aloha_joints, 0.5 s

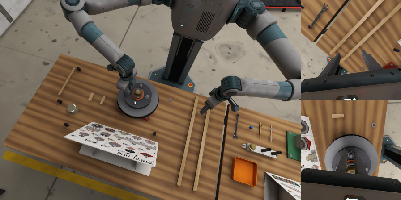R joints 98 50 -110 118 -92 75 -12, 529 -257 140, 0 0 -100, -98 18 0, 23. L joints 87 45 -90 122 87 -90 131, 507 199 178, 0 0 -100, 80 -60 0, 80. Torso joints 801. Base. Camera 932 -59 1044, -39 -6 -92, -29 95 6
[1.525, 0.787, -1.564, 2.135, 1.526, -1.566, 2.279, 0.62, 1.708, 0.865, -1.916, 2.054, -1.603, 1.314, -0.208, 0.18, 0.801, 0.000, 0.000, 0.000]

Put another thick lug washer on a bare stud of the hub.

[1.525, 0.787, -1.564, 2.135, 1.526, -1.566, 2.279, 0.62, 1.704, 0.865, -1.917, 2.052, -1.607, 1.311, -0.209, 0.26, 0.801, 0.000, 0.000, 0.000]
